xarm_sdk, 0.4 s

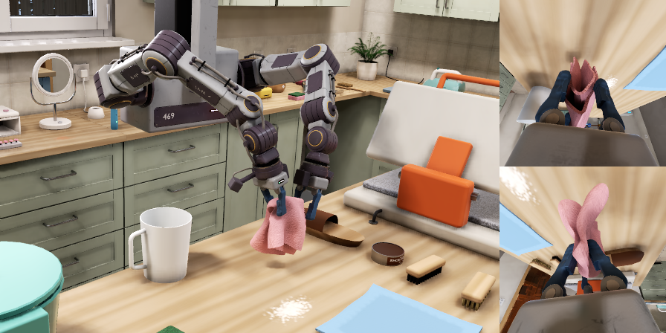R 471 -45 159, 14 25 -96, -99 1 -14, 9. L 467 48 130, 8 -33 -94, 100 -1 9, 36. Base. Camera 1371 -933 671, -71 63 -31, 65 76 6
right.set_servo_cartesian([471.5, -44.6, 159.0, -171.6, 14.7, -88.5])
right.set_gripper_position(104)
left.set_servo_cartesian([467.2, 48.0, 129.6, 174.6, 19.0, 87.6])
left.set_gripper_position(421)
base.move(0.0, 0.0, 0.0)

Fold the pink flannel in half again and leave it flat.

right.set_servo_cartesian([471.5, -44.4, 159.4, -171.8, 14.7, -88.6])
right.set_gripper_position(61)
left.set_gripper_position(303)
base.move(0.1, -0.1, 0.0)
